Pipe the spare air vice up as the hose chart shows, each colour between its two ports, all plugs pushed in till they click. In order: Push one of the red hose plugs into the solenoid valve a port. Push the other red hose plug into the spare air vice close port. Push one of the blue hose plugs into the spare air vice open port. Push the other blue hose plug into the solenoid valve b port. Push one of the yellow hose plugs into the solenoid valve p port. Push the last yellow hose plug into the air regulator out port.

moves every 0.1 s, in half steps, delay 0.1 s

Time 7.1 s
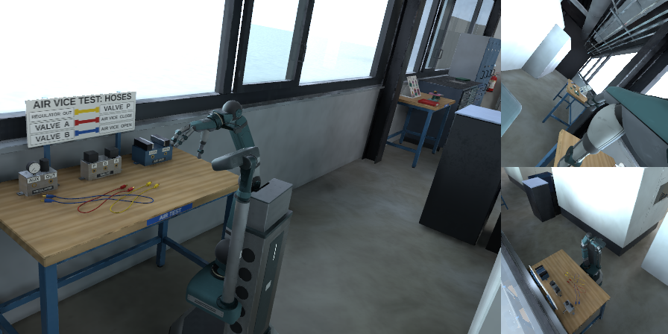C522 R461628591467588465432452444096t515488623i521606624m504606625e523677653

hold
R500498500
R500492500e500492500
R500486500e502484501
R500478500e501478503
R500472500e502470501
R500464500e502464501
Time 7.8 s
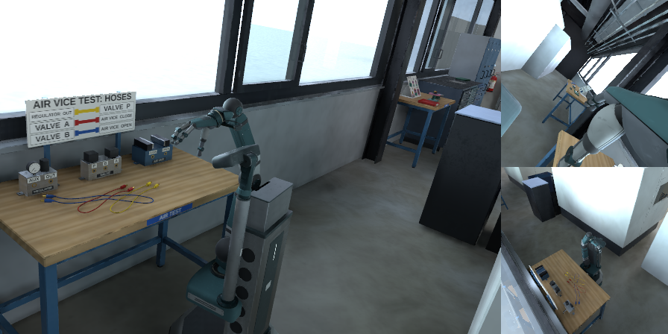C522 R461624591467588465432452444096t515488623i521606624m504606625e523674653

R500458500e498460499
R500452500e492456493
R500450500e489456490
R500454500e492458493
R500458500e498460499
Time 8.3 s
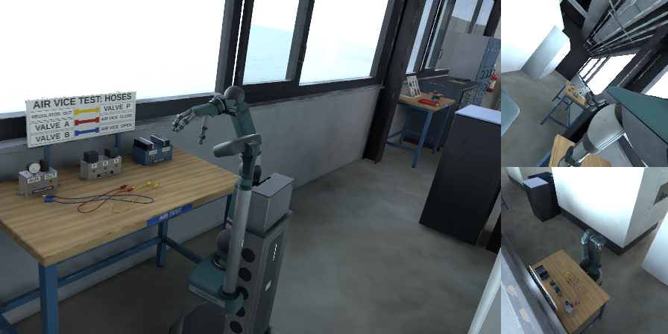C522 R461613591467588465432452444096t515488623i521606624m504606625e521663652

R500460500e502460501
R500460500e502460501
R500458500e500460500
R500458500e500458500
R500460500e503458503
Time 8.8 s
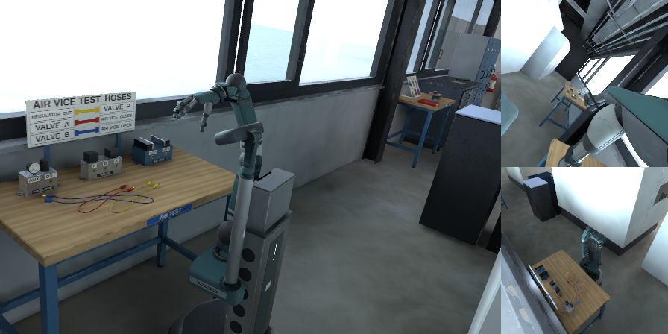C522 R461601591467588465432452444096t515488623i521606624m504606625e521651651

R500458500e501458503
R499456502e498458499
R500458500e500458500
R500458500e500458500
R502458501e502458501
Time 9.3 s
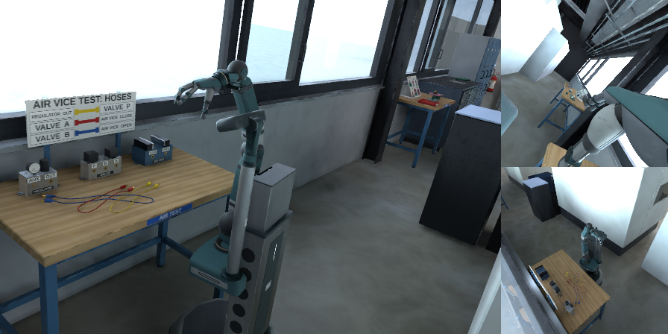C522 R461589591467588465432452444096t515488623i521606624m504606625e521640651

R500460500e503460503
R500458500e500458500
R500458500e500458500
R500458500e500458500
R500460500e502460501
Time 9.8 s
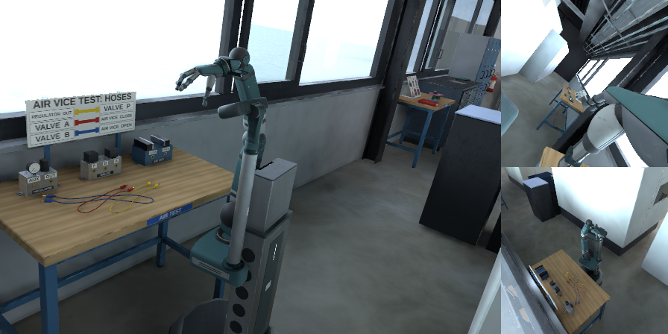C522 R461578591467588465432452444096t515488623i521606624m504606625e521628651

R500458500e498460499
R500460500e502460501
R500460500e502460501
R499458502e500458500
R500458500e500458500
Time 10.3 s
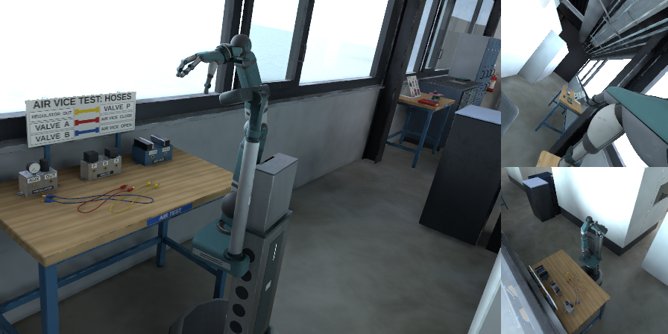C522 R461567591467588465432452444096t515488623i521606624m504606625e521617651

R500460500e501458503
R500458500e502460501
R500458500e500458500
R500460500e501460503
R502460501e501460503
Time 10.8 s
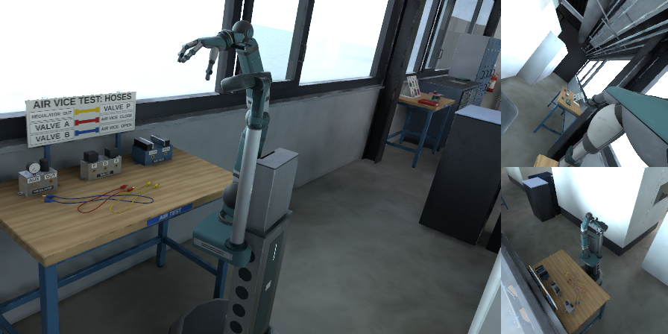C522 R461555591467588465432452444096t515488623i521606624m504606625e521605651

R502458501e500460500
R500458500e500460500
R498464499e505460504
R500468500e511462510
R501476503e513468511
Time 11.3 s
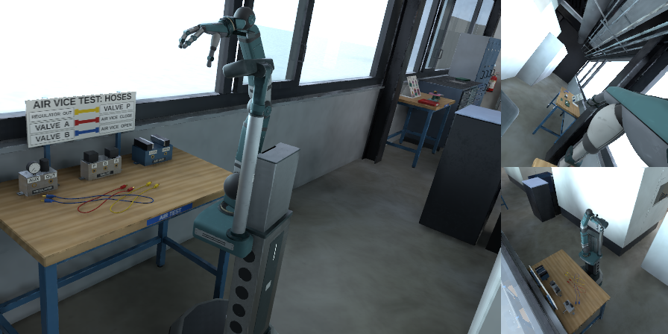C522 R461544591467588465432452444096t515488623i521606624m504606625e521594652

R499484502e506480506
R500490500e500490500
hold
hold
hold
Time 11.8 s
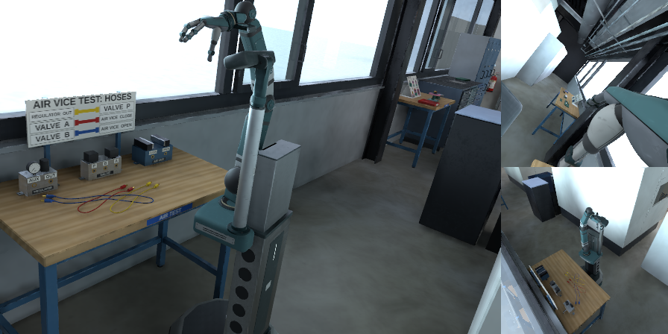C522 R461540591467588465432452444096t515488623i521606624m504606625e523589653

hold
hold
B500500502
B500500507
B500500513
B500500518
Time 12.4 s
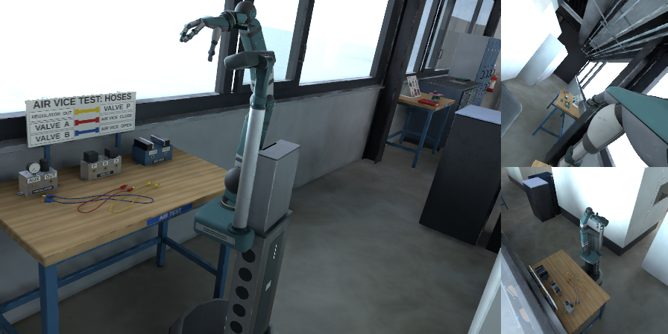C522 R461540590467588465433452443096t515488623i521606624m504606625e523589653

B500500523
B500500529
B500500534
B500500538
B500500543
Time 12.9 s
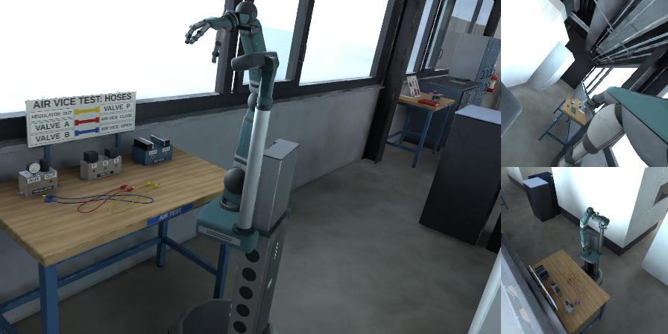C522 R466540584471588462439452437096t515488623i521606624m504606625e521589653

B500500548
R501500498 B500500552
B500500556
B500500560
B500500563
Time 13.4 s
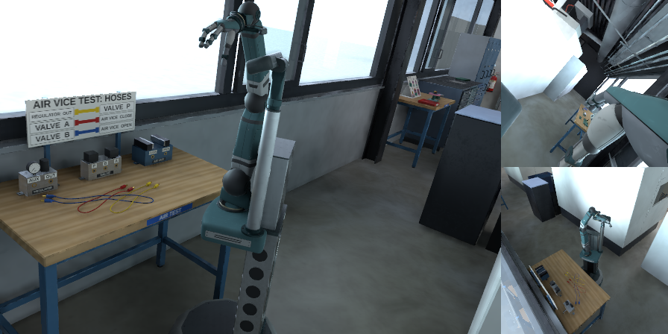C522 R477540574480588457453452426096t515488623i521606624m504606625e517589652

B500500567
B500500571
B500500574
B500500576
B500500578
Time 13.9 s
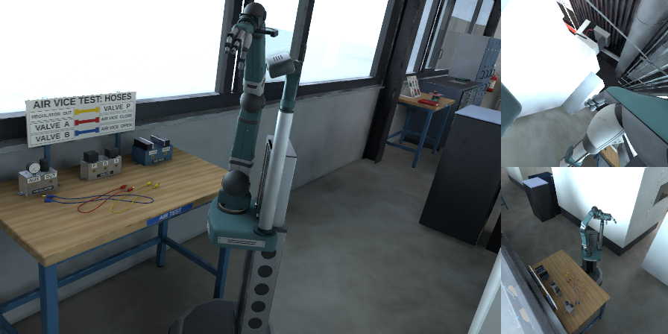C522 R495540564492588453474452416096t515488623i521606624m504606625e513589650

B500500580
B500500582
B500500584
B500500584
B500500585
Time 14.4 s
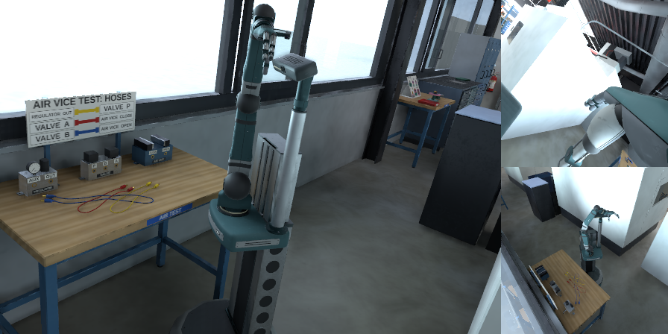C522 R518540558507588453501452412096t515488623i521606624m504606625e509589646

B500500586
B500500586
B500500585
B500500585
B500500584
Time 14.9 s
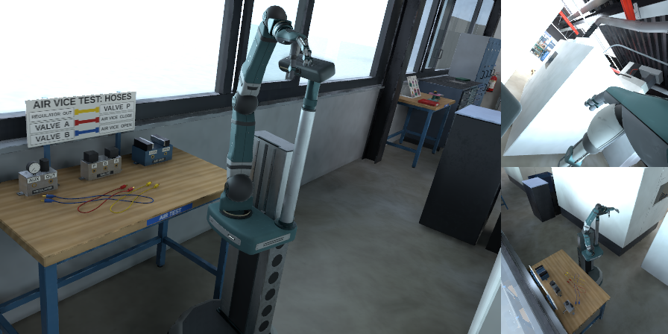C522 R543540561522588457529452417096t515488623i521606624m504606625e506589641

B500500582
B500500581
B500500579
B500500577
B500500574
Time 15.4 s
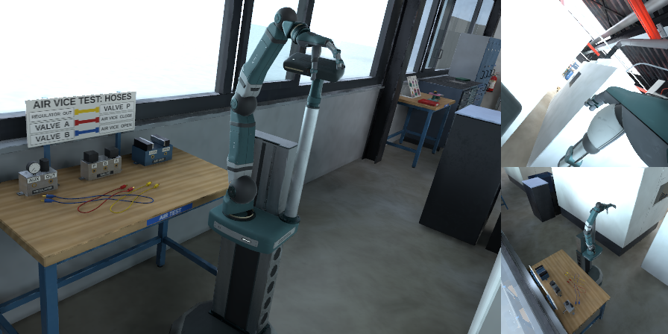C522 R565540570534588466553452430096t515488623i521606624m504606625e505589635

B500500571
B500500567
B500500564
B500500560
B500500556
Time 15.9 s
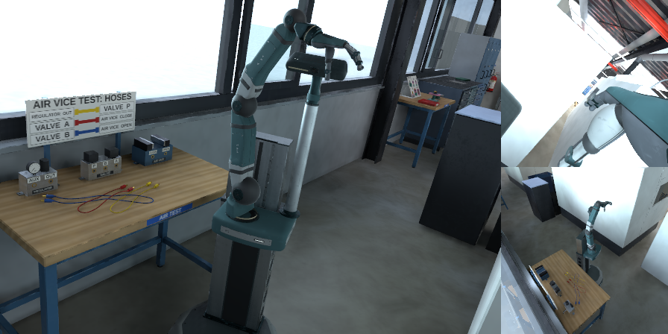C522 R580540583541588476570452446096t515488623i521606624m504606625e505589630

B500500552
B500500549
B500500543
B500500538
B500500534
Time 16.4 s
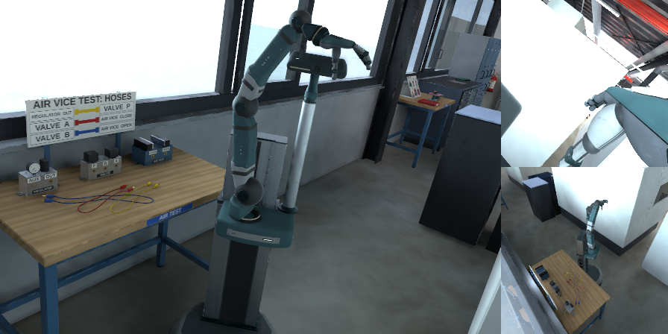C522 R588540595545588484578452460096t515488623i521606624m504606625e506589627

B500500529
B500500523
B500500518
R498500499 B500500513
B500500508
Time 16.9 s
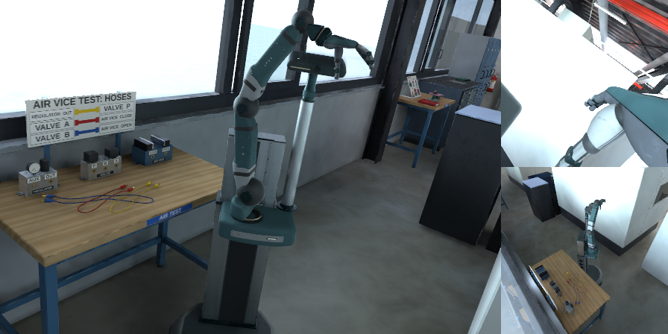C522 R592540601546588488582452467096t515488623i521606624m504606625e507589625

B500500502
B502500495
B505500487
B507500478
B510500470
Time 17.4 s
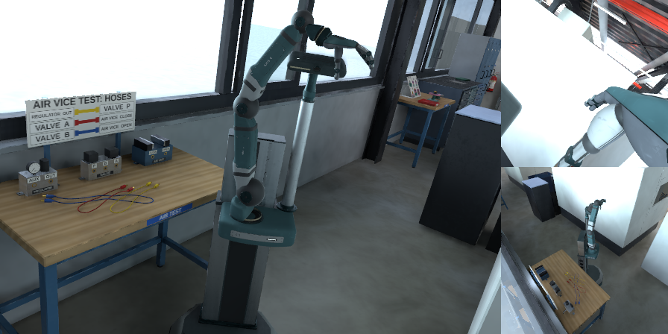C522 R591540598546588487581452466096t515488623i521606624m504606625e507589624

B513500463
R499500497 B515499457
B517499450
B520499445
R499498497 B522499439
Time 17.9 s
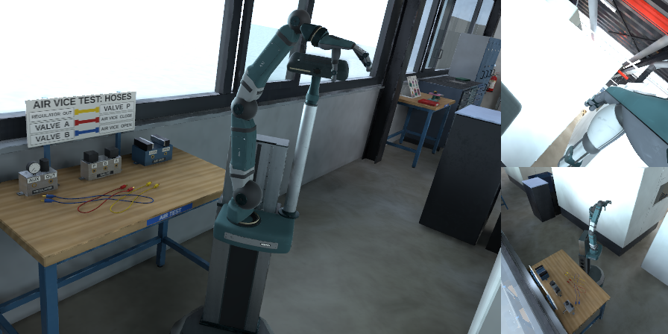C522 R584540580543588480575452454096t515488623i521606624m504606625e505589620

B524499433
B525498429
B527498425
B528498423
B528498421
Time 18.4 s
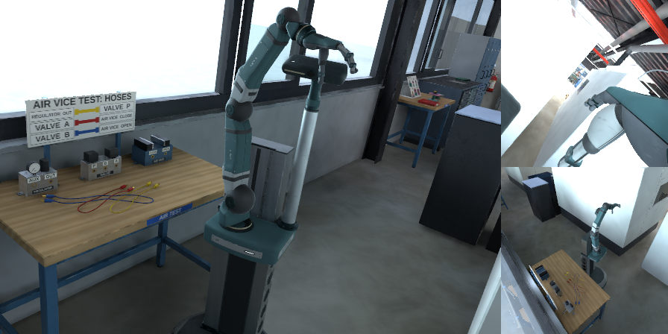C522 R565540552536588469560452435096t515488623i521606624m504606625e501589611

B529498418
B529498419
B529498418
B529497418
B529498420
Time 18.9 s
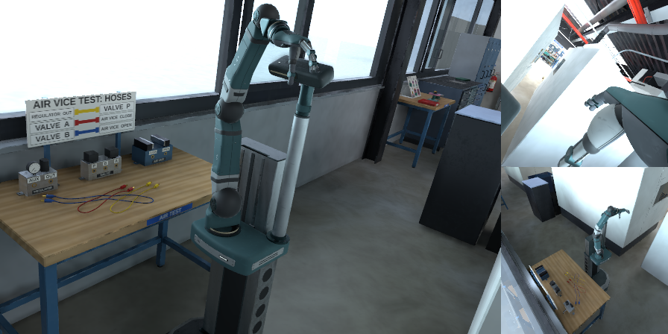C522 R536540527525588459537452420096t515488623i521606624m504606625e492589604

B528498424
B527498426
B525498429
B524498434
B522498439
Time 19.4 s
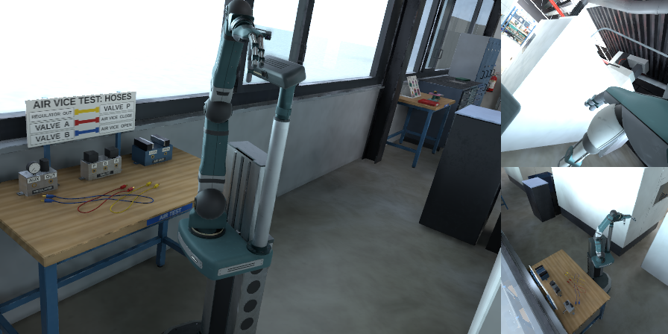C522 R503540514512588454512452413096t515488623i521606624m504606625e483589599

B520498445
B518499451
B515499458
B512499464
R502500501 B510499470
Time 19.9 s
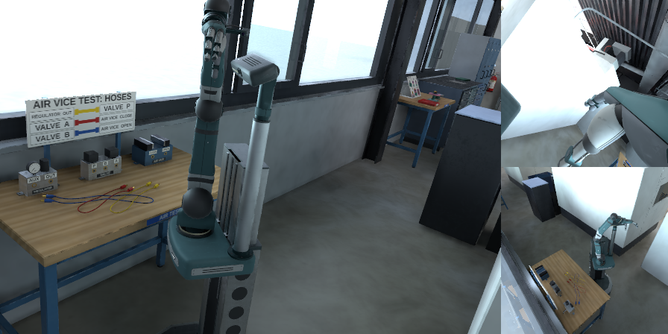C522 R479540510503588452495452412096t515488623i521606624m504606625e475589598

B508499478
B505499486
R502500501
hold
R502500501
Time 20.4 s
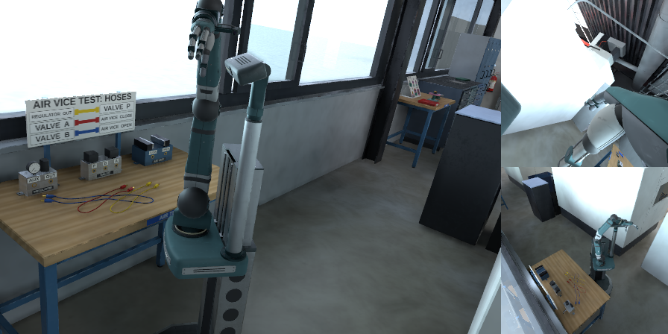C522 R472540510501588452491452413096t515488623i521606624m504606625e473589597

hold
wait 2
Rm500499500
Ri498500500m500488501
Ri496500500m500457488
Ri495500500m501442464
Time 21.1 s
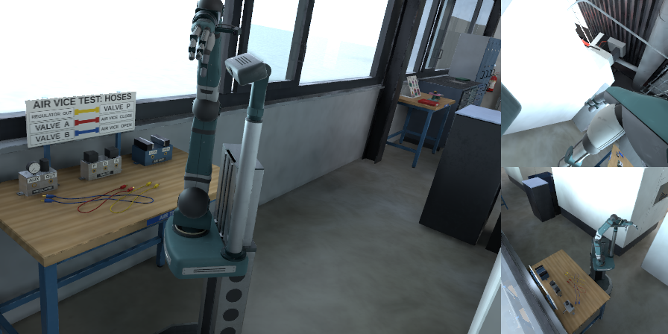C522 R472540510501588452491452413096t515488623i520606624m504598626e473589598

Rm502457455
Ri498500500m502481466
hold
Rm500498493
Rm500500495
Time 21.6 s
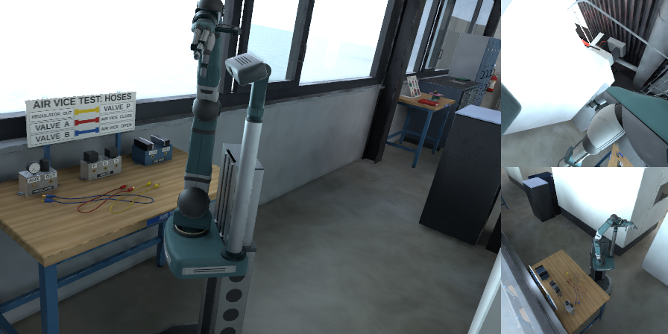C522 R472540510501588452491452413072t515488623i516605624m506544578e473589598

R494500500500502500500t500510501i500490501
R479502499501508503500t500512501i500489501
R458506498503516503500t500513501i500487500
R430512499504524506500t500510496i499487489
R409516500506530508500t500511490i500486484
